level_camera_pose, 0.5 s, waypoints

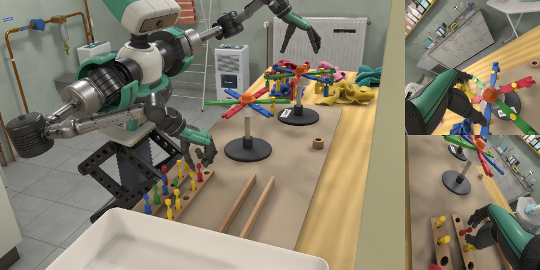R -48 554 952, 0 100 1, 94 0 34, 21, tips 15 29 124, 24 65 125, 6 65 125, -10 40 66, -22 39 59. L 324 374 1401, 0 100 -1, -97 0 25, 96, tips 15 12 123, 21 -106 124, 4 -106 125, -13 -107 122, -28 -104 102. Base. Camera 640, -3 44 90, 100 7 0
R488639488500600501594500534021t500500500i500500500m500500500r500500500l500500500 L581593600500600499403500525096t500500500i500500500m500500500r500500500l500500500 B500500500

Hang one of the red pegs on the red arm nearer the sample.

R488639488500600501594500534009t500506500i500493500m500494500
